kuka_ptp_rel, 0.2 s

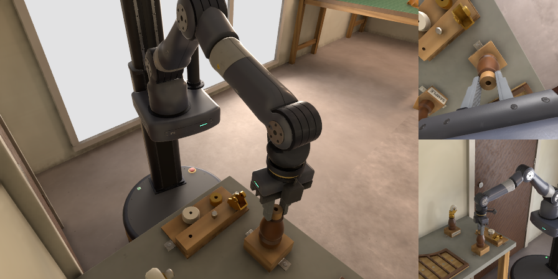R joints -3 58 45 0 77 7, 674 32 153, 0 0 -100, 7 100 0, 28. Torso joints 503. Base. Camera 951 -252 644, -71 33 -62, 43 90 -1

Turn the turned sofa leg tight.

PTP_REL {A1 -0.01, A2 -0.05, A3 0.10, A4 -0.07, A5 -0.13, A6 23.35}
GRIP(0.4)
